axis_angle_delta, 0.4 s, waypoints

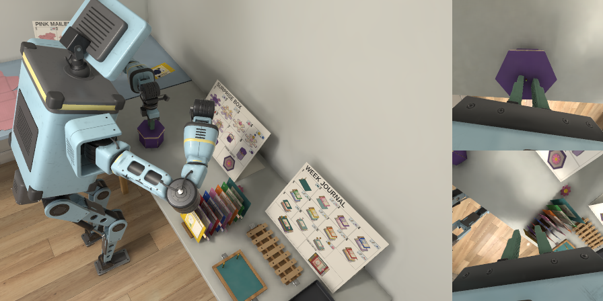R 390 -346 291, -1 -1 -100, 82 -57 0, 30. L 363 32 106, -3 -1 -100, -14 -99 2, 18. Base. Camera -120 -1046 1267, 46 49 -74, 82 -56 13

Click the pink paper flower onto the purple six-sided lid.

right position: 7.0 -4.2 -6.7; rotation: -0.14 0.12 -0.98 16.3; gripper: 4.5
left position: 0.1 4.4 5.1; rotation: 0.00 -0.03 -1.00 7.6
base: 0.0 0.0 0.0
